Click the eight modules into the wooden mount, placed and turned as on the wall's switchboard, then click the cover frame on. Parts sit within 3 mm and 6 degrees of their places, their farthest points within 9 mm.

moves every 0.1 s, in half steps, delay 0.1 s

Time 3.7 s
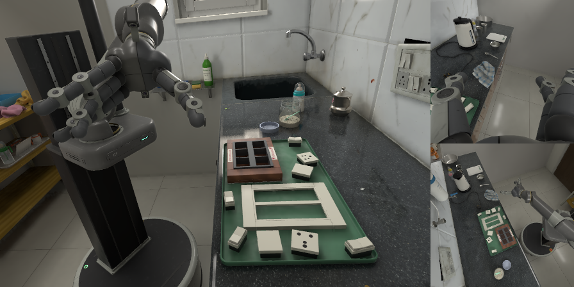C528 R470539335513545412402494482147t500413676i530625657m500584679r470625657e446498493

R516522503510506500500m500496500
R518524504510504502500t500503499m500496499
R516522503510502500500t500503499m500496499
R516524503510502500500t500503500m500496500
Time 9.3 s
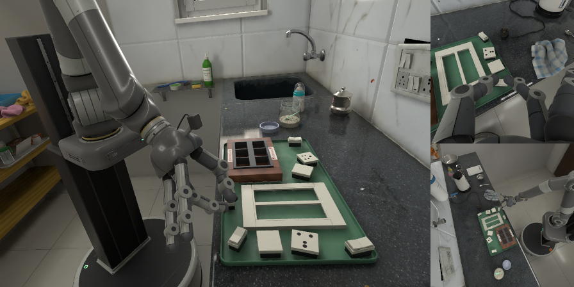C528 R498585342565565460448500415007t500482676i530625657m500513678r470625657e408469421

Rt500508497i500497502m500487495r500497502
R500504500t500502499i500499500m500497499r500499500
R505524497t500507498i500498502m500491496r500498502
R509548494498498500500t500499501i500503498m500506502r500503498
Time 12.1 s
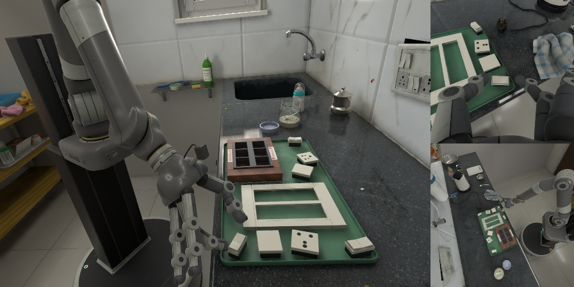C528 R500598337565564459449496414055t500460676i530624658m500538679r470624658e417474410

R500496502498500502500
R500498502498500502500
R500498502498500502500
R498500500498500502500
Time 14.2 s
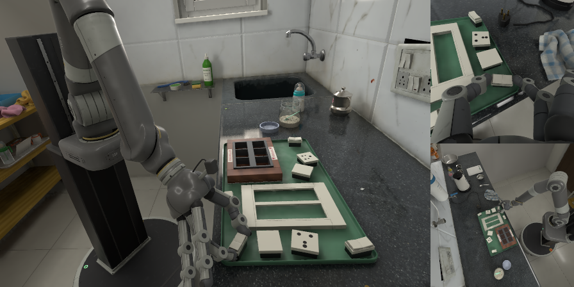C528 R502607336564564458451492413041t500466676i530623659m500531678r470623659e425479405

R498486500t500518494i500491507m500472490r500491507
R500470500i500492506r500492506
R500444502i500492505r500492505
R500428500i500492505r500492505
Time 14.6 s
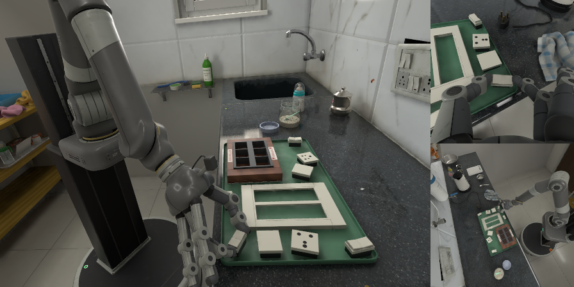C528 R502602336564564458451492413040t500467676i530612667m500530678r470612667e420475409

R498450500i500492505r500493505
Ri500492504r500492504
R502500498r500495503
Ri500495502r500499500
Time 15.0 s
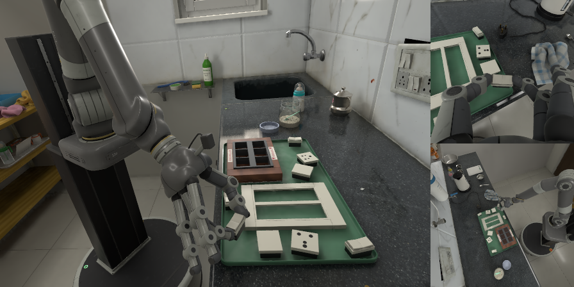C528 R502594336564564458451492413040t500467676i530602673m500530678r470602674e416473412

R499498504i500495502r500498501
R504498519497506495500
R507496534494512489500
R507492544492514488500
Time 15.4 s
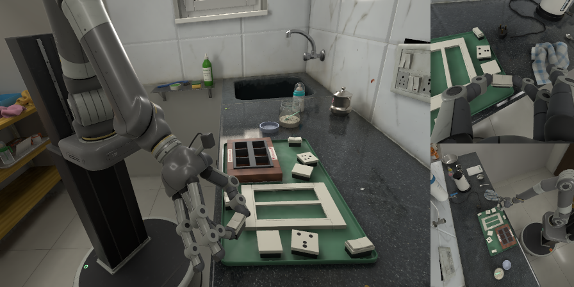C528 R503593339565562455448493415040t500467676i530596675m500530678r470600674e418472416

R505492546492516490500i500498501r500498501
R507494546492518490500
R509496549492518490500
R508496551492520490500
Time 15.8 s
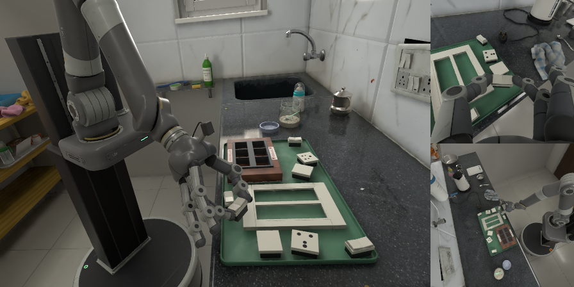C528 R504591349563553444437493423040t500467676i530595676m500530678r470598675e421471424

R507496555492520490500e525500538
R509496557493522493500
R511496559493524495500
R511498559495524495500
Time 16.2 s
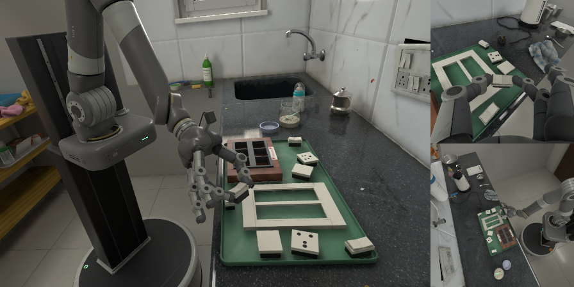C528 R506590361557546431425493434040t500467676i530594676m500530678r470598675e426472432

R512500564495524497500
R513500566496526497500
R514502570498528498500
R516502575500530500500
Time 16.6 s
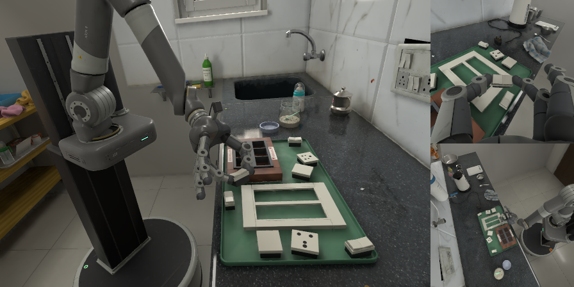C528 R507589375544542420414493449040t500467676i530594676m500530678r470598675e433474440

R519504579504532501500
R518508581508532502500
R518508581510532502500
R519510579512534502500
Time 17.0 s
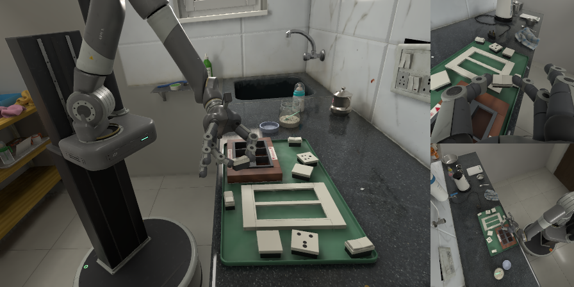C528 R510591393523545414405493470040t500467676i530594676m500530678r470598675e440477448

R519512577516532501500
R518514573520530502500
R515512566520530500500
R515512556518526500500
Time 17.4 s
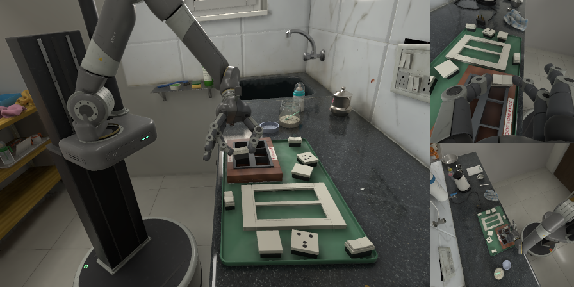C528 R512594410502556417401493493040t500467676i530594676m500530678r470598675e447482452

R512510541516518499500
R508506522511510498500
R503502507
R502500500
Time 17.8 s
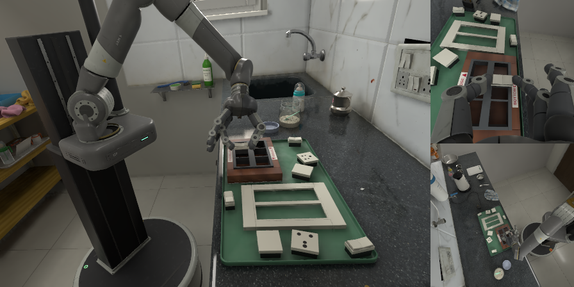C528 R513596418493564423400493504040t500467676i530594676m500530678r470598675e449483453

hold
hold
hold
R500502498500502500500
R501504496
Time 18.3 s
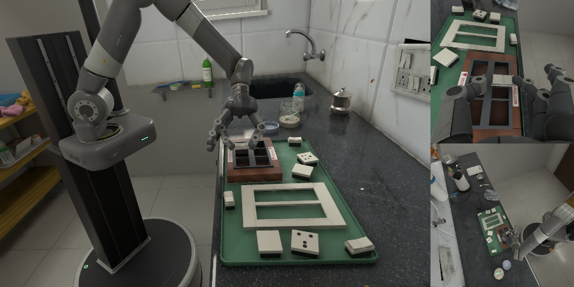C528 R514596418493564423400493504040t500467676i530594676m500530678r470598675e449484453

R500514498
R500522500
R500516500
hold
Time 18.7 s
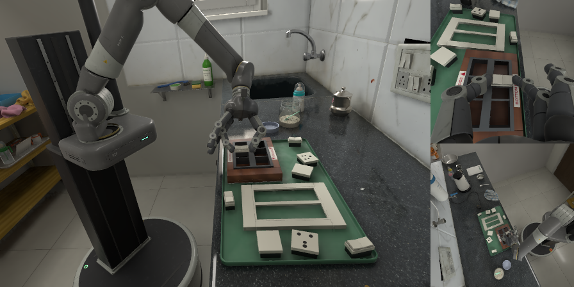C528 R514599418492564423400493505040t500467676i530594676m500530678r470598675e451485453

hold
R500500500498500500500t500513496m500479493
Rt500505499m500493498
Rt500499500m500501500
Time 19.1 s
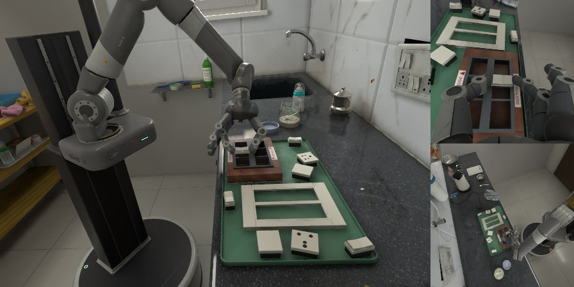C528 R514599418492563423400493505040t500467676i530594676m500530678r470598675e452485454

Rt500498500m500502500
Rt500497500m500502500
R500496500t500496500m500503500
R498476500t500493500i500514493m500506500r500513492
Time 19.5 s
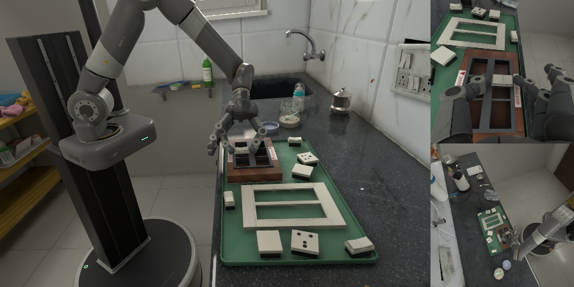C528 R514599418492563423400493505047t500464676i530594676m500534678r470598675e452485454

R498458500502500500500t500504500i500530481m500495500r500527481
R498464500t500505500m500495500
R500482500500500498500t500505500
R500494502t500505500m500495500r500505496
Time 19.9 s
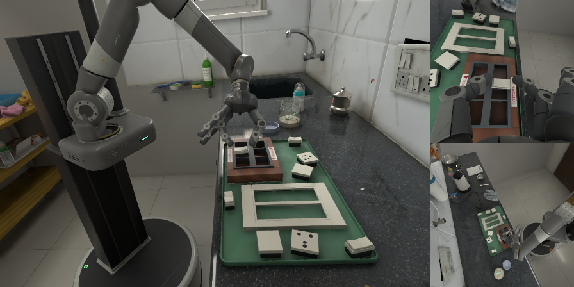C528 R514592418492564423400494505042t500466676i530623659m500531678r470623658e447482453

R497498504500500498500t500505500i500502498m500495500
R497500504501500496500m500495500
R499502504t500505500m500495500
R497502504498500498500t500504500m500495500
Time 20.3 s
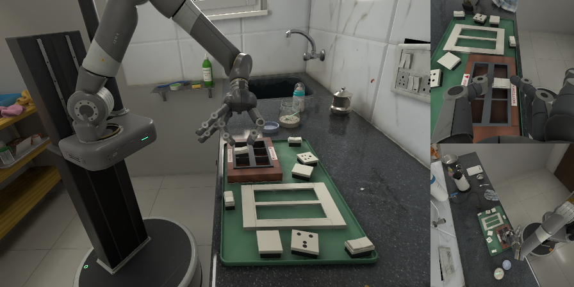C528 R513592419494564424400496505031t500471676i530624657m500526678r470625657e446481453

R497502504498500498500t500504500m500495500
R497502504501500496500t500504500m500495500
R497502504t500504500m500495500
R497500504500500498500t500504500m500495500
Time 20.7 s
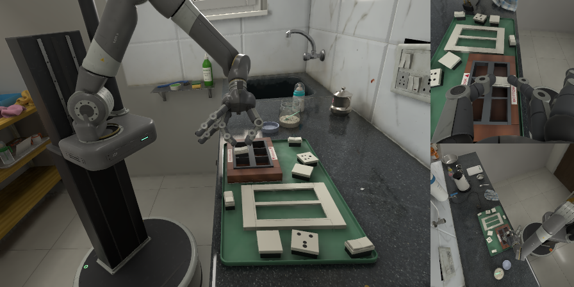C528 R513592419495564424400498505021t500475676i530625657m500520678r470625657e446481453

R499500504500500498500t500504500m500495500
R500502502500500498500t500504500m500495500
Rt500504500m500496500
Rt500504500
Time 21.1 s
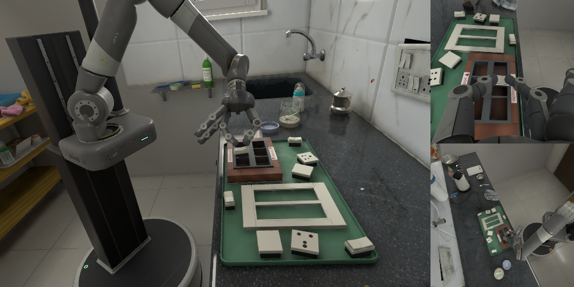C528 R513593420496564424400499505011t500480676i530625657m500514678r470625657e445481453

R498500500t500504500
Rt500504500
Rt500503499i500499501m500493497r500499501
R500500500t500502500i500501500m500499500r500499500
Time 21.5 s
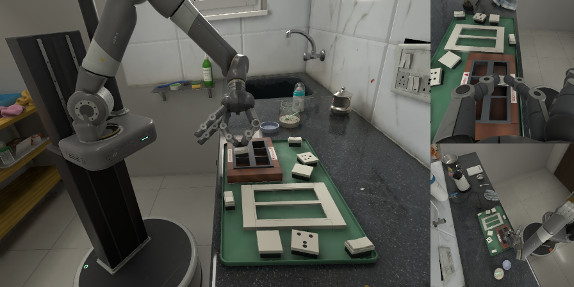C528 R512593420496564424400499505004t500484675i530625657m500512678r470625657e445481453

R500506500498500498500t500504498i500498502m500492497r500499501
R500514500t500501500i500499500m500503501r500501499
R500518502t500500501r500504496
R500518502i500503497r500503497
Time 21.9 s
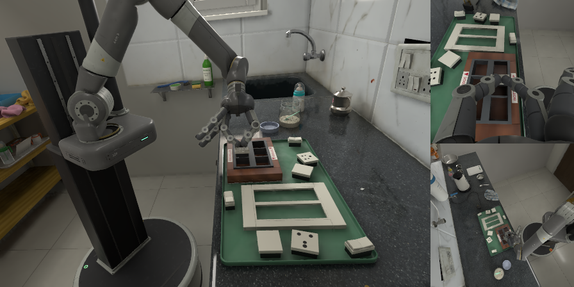C528 R513595420497564423400501505000t500486675i530620661m500509677r470623659e447482454

R498518500i500503497m500504501
R498518498i500503497m500504502r500503497
R499520496t500498501i500503497m500505502
R499522496i500503497
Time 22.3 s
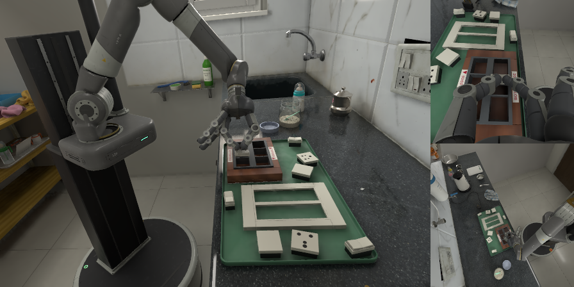C528 R513597420497563423400501504000t500488675i530619662m500511678r470622659e448483454

R498526498t500496502i500503497
R498532498i500503497m500504502
R496532497t500495503i500503497
R496532497t500494503i500504496
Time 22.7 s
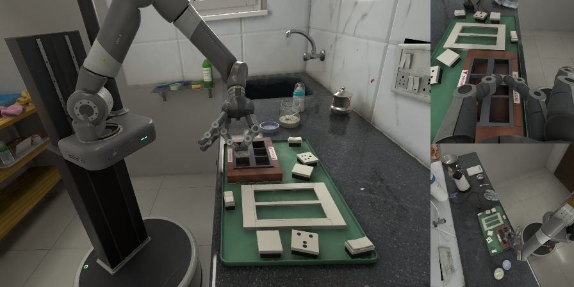C528 R513597420498562422400502504000t500488674i530616665m500512677r470622659e449483455

Rt500493504i500505496
Ri500506495
R496526497t500486504i500505496m500510503
R496502499t500475503i500505496m500520502
R499476496505500503500t500465502i500505496m500532501
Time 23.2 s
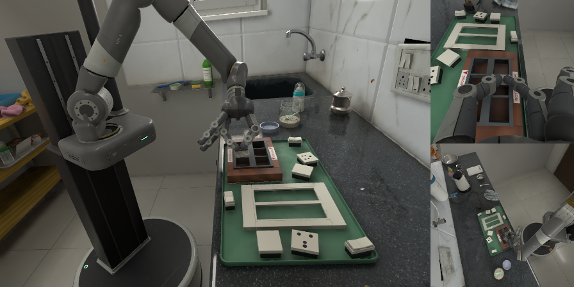C528 R512597420498563422400502504002t500487675i530619662m500512677r470622659e448483455

R505470476504490503500t500461500i500505496m500535500
R507478455504480503500t500484499m500512499
R511486435504472503500t500500499m500498499
R516488422502466502500t500508500i500502498m500492500
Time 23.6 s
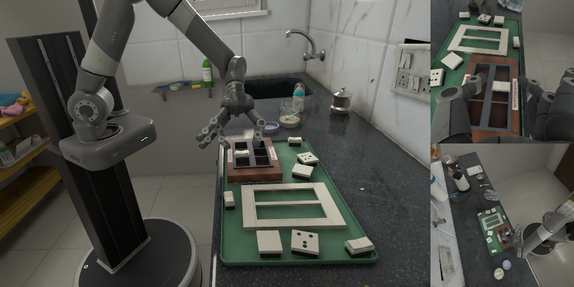C528 R514593413504565424400499494067t500453676i530623658m500543678r470622659e441478449

R515488417502464502500t500508500
R514490419502462502500
R516492420502462502500
R517496418501462504500
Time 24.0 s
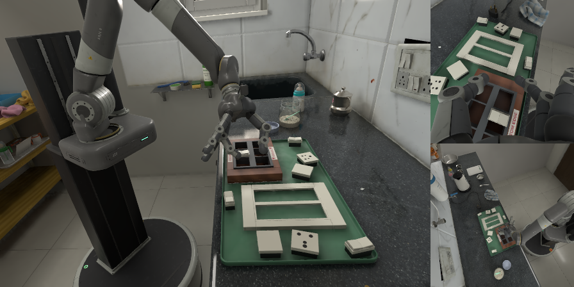C528 R519590395523566428406497467053t500461676i530623659m500537678r470622659e433474441

R515498415501462504500
R515500415502462502500
R517502416502464502500
R517502418500464502500
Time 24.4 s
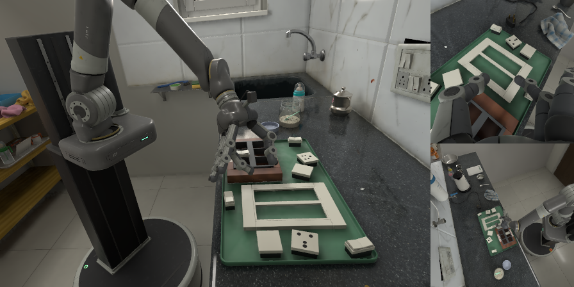C528 R523590377540567438419494441052t500461676i530623659m500536678r470622659e429472434

R515504425500466502500
R513506435500470502500
R512506439500474502500
R511508443500476500500
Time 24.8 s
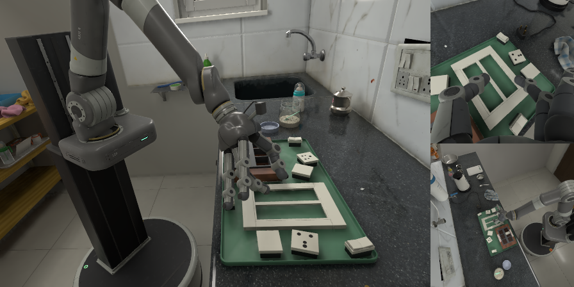C528 R527592361552568449436492424052t500461676i530623659m500536678r470622659e429474426

R511506447500476500500
R511508447500478502500
R512508449500478502500
R514510450500478500500e475522420
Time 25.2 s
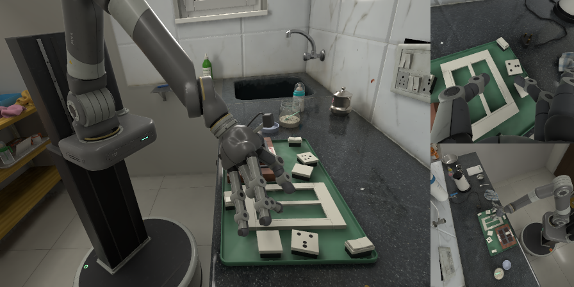C528 R530594350559569458451490414052t500461676i530623659m500536678r470622659e427477410

R512508449500478500500e474528417
R512510451500478500500
R510510451500480500500
R507506463500486500500
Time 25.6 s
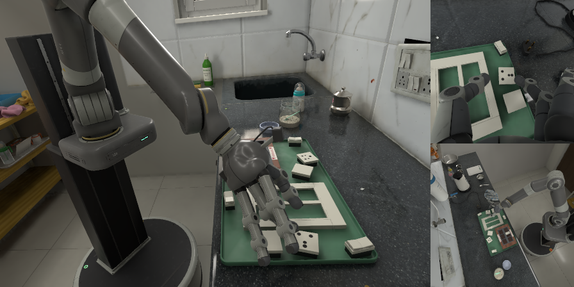C528 R532596339564570469466489407052t500461676i530623659m500536678r470622659e421484393

hold
R502500500
hold
hold
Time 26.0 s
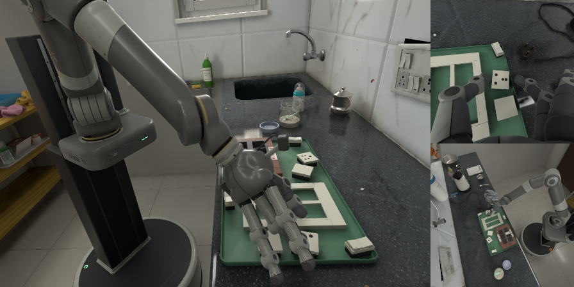C528 R533597336565570471470489405052t500461676i530623659m500536678r470622659e420485390

hold
R509520498
R515540495500498500500
R513542495
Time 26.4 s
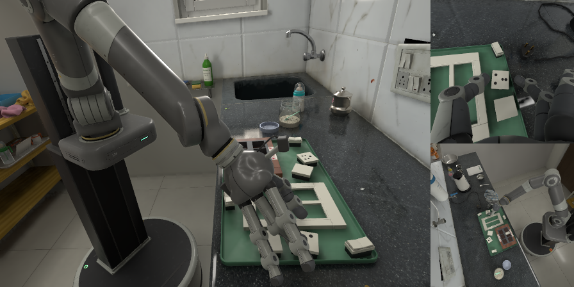C528 R534600335565570472470489405052t500461676i530623659m500536678r470622659e422488387

R507528497
R502516500
R502512500t500505500i500502498m500495500r500503497
R500508500t500506500
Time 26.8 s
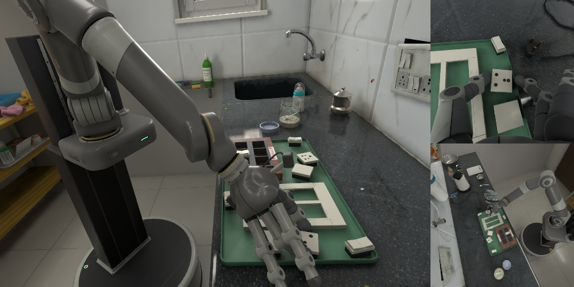C528 R536606335566570472471489405052t500461676i530623659m500536678r470622659e424491384

Rt500506500m500495500
Rt500506500m500495500r500503497
R500500500t500504499i500502498m500494499
Rt500510497i500499501m500484495r500499500
Rt500516495i500495504m500474491r500496503
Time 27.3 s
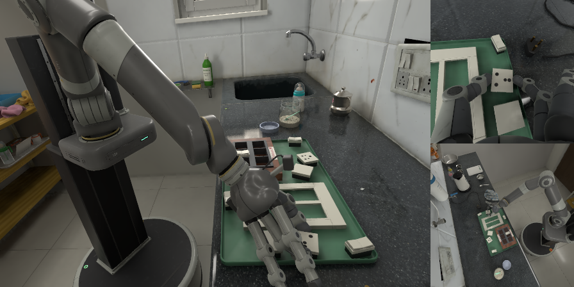C528 R536606335566570472471489405042t500467676i530622660m500532679r470621661e424491384

Rt500517494i500492506m500472490r500494505
R500498500t500518494i500491507m500472490r500495504
R500488500i500492506r500496503
R500472500i500492505r500496502
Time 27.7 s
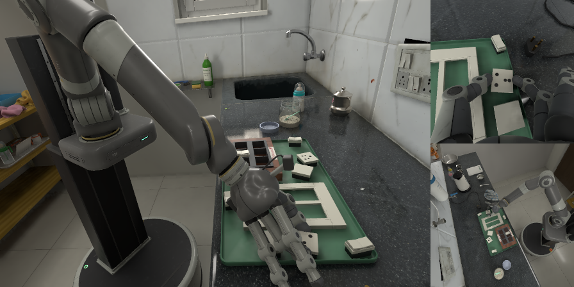C528 R536606335566570472471489405040t500468676i530613666m500531678r470612667e423491384

R500444500i500495503r500497502
R500426500i500496502r500498501
R500448500i500494503r500495503
R500484500
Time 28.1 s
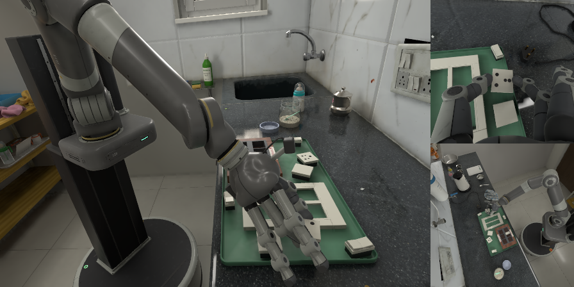C528 R536594335566570472470489405039t500468676i530606671m500531678r470608670e421485391

Ri500494503r500495503
Ri500494503r500496502
R499498504
R495496513501492504500i500496502r500498501
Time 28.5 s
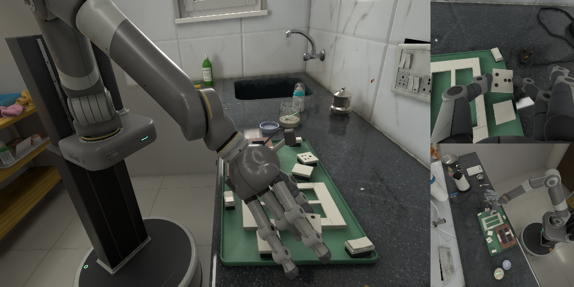C528 R536593335566570472471489405039t500468676i530598675m500531678r470602673e421485391

R491494525502482511500i500497501r500497501
R487492532503474515500
R487490542503468515500e471502484
R487490544503466515500r500496501
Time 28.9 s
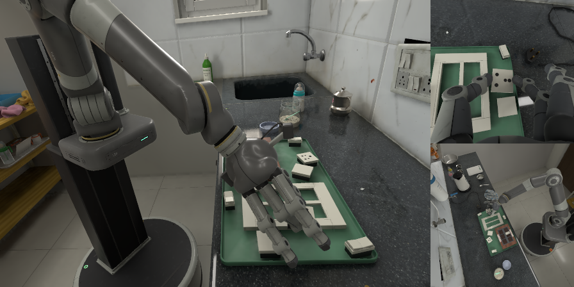C528 R534592341563576483486489402039t500468676i530595676m500531678r470598675e416484389

R485492544501464515500
R486494548502464513500
R486494548500464512500
R484494548498464510500
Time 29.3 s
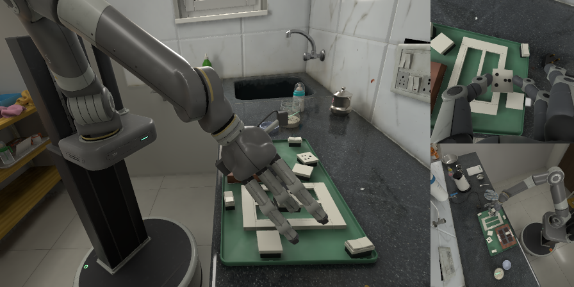C528 R530590352557582499514489402039t500468676i530595676m500531678r470595676e412485387

R486496548498462508500
R486498548501462506500
R486498548499464506500
R486500550499462504500
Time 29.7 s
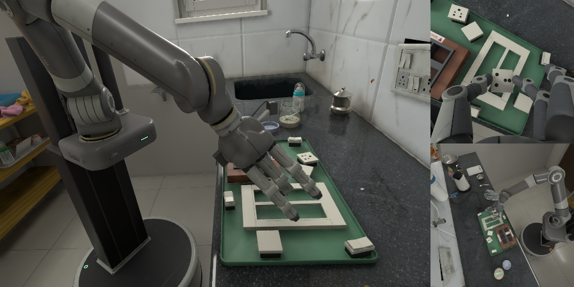C528 R526590363551585513542489410039t500468676i530595676m500531678r470595676e409485385

R486500550500462502500
R485502546502464500500
R484504548502462498500
R484504548505462497500
